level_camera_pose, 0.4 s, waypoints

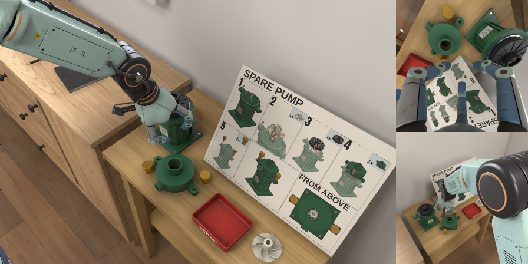R -77 669 601, 27 94 20, 45 -31 84, 50, tips 0 -33 147, 28 16 146, -28 16 146. Camera 1625, -1 75 66, 100 2 0
R481667400527594520545469584050t500500500i500500500m500500500

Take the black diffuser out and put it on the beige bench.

R480658421523595521546470584047t500502499i497499499m503499499
